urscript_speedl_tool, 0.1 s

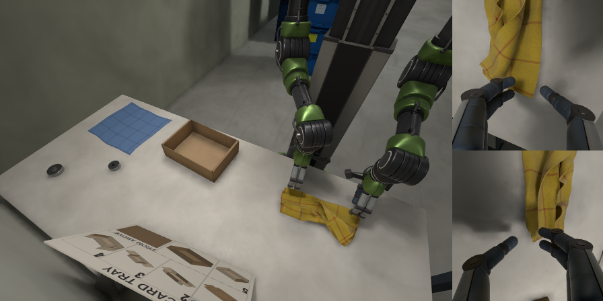R 233 640 409, -11 95 -29, -29 -31 -91, 33, tips 0 -25 145, 12 26 146, -12 26 147. L 419 645 310, -13 96 -23, 43 26 86, 40, tips 0 29 146, 12 -28 147, -12 -28 146. Base. Camera 693, -1 76 66, 100 2 0

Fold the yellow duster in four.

speedl(in_tool([0.004, -0.005, 0.042, 0.03, 0.00, -0.03]), a=5) # right
rq_move(183) # right
set_thumb([0.000, 0.000, 0.000]) # right
set_index([0.000, 0.000, 0.000]) # right
set_middle([0.000, 0.000, 0.000]) # right
speedl(in_tool([-0.001, 0.008, 0.030, -0.22, 0.03, 0.00]), a=5) # left
rq_move(175) # left
set_thumb([0.000, 0.000, 0.000]) # left
set_index([0.000, 0.000, 0.000]) # left
set_middle([0.000, 0.000, 0.000]) # left
set_base([0.000, 0.000, 0.00])
